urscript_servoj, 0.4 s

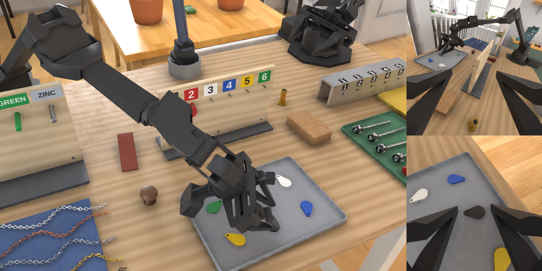R joints 31 50 56 31 45 129, 592 -69 32, 26 57 -78, 91 -41 0, 49. L joints 30 -16 145 110 43 59, 301 181 185, 30 -91 -28, -92 -35 16, 66. Camera 906 -350 558, -70 32 -64, 41 91 1
servoj([0.5362, 0.8782, 0.9736, 0.5371, 0.7807, 2.2430]) # right
rq_move(66) # right
servoj([0.5204, -0.2768, 2.5330, 1.9165, 0.7521, 1.0252]) # left
rq_move(0) # left

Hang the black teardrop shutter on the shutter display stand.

servoj([0.5363, 0.8883, 1.0038, 0.5714, 0.7368, 2.1995]) # right
